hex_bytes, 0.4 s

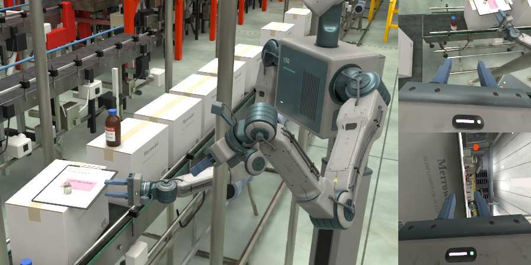R -297 916 1654, -100 0 7, 0 -100 0, 36. L 25 571 1151, -59 71 38, 53 0 85, 51. Camera 1178, 1 39 92, 100 -3 0

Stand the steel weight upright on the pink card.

8077F39CA80081C7DBC54800800800800800800894
